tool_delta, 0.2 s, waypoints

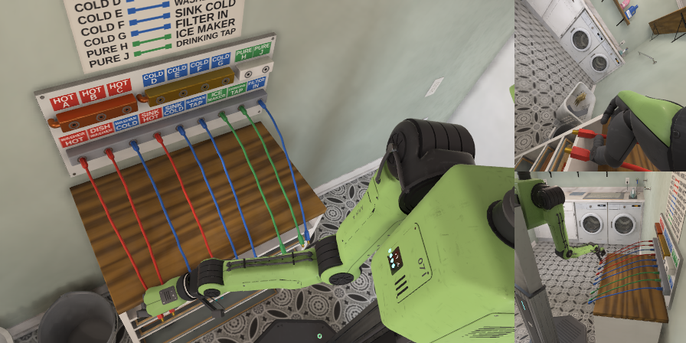R -124 1046 317, -25 95 21, -89 -13 -44, 12, tips 17 28 107, 18 66 108, 7 44 74, -10 40 66. Base. Camera 1904, 10 80 59, 99 -13 0

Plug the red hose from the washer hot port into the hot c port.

R492502520496497502499t500500500m500500500r500500499 B500500500
